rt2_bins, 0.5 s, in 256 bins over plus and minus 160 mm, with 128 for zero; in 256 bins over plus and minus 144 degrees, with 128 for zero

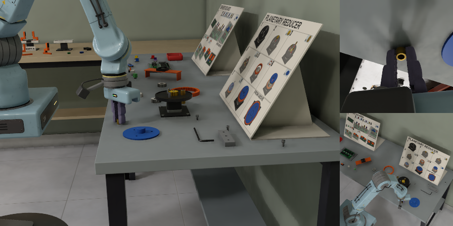R 413 -203 16, 1 0 -100, 64 -77 1, 13. Camera 469 -1267 349, 8 95 -29, 100 -9 -2

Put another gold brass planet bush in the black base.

0 131 129 139 128 128 128 255
